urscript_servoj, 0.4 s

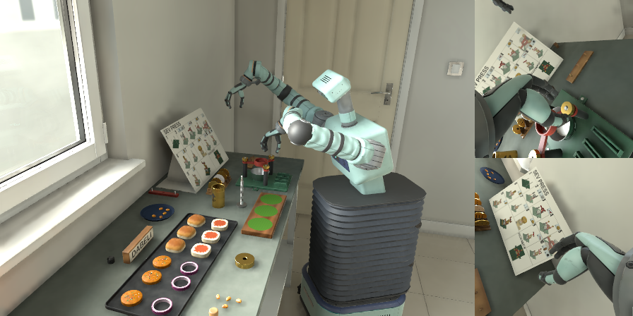R joints 111 93 -52 99 127 -110 71, 553 -339 1089, -1 0 -100, 100 0 -1, 40, tips 13 13 105, 18 66 106, 3 66 105. L joints 126 35 -75 116 99 -86 100, 423 -112 934, 0 0 -100, -76 64 0, 41, tips 13 -13 104, 18 -66 106, 3 -66 106. Torso joints 107. Base. Camera 871 1494 1531, -17 -92 -36, -98 17 1
servoj([1.9306, 1.6233, -0.9118, 1.7337, 2.2120, -1.9165, 1.2327]) # right
rq_move(127) # right
set_thumb([0.013, 0.013, 0.105]) # right
set_index([0.018, 0.066, 0.106]) # right
set_middle([0.003, 0.066, 0.105]) # right
servoj([2.1951, 0.6140, -1.3017, 2.0213, 1.7273, -1.5055, 1.7437]) # left
rq_move(126) # left
set_thumb([0.013, -0.013, 0.104]) # left
set_index([0.018, -0.066, 0.106]) # left
set_middle([0.003, -0.066, 0.106]) # left
set_torso([0.107])
set_base([0.000, 0.000, 0.0000])

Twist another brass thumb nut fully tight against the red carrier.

servoj([1.9304, 1.6244, -0.9114, 1.7345, 2.2124, -1.9163, 1.2326]) # right
set_middle([0.003, 0.065, 0.105]) # right
servoj([2.1384, 0.5961, -1.3427, 2.0531, 1.6307, -1.4871, 1.7800]) # left
set_thumb([0.013, -0.012, 0.105]) # left
set_index([0.018, -0.067, 0.105]) # left
set_middle([0.003, -0.066, 0.105]) # left
set_base([0.000, 0.000, -0.0002])
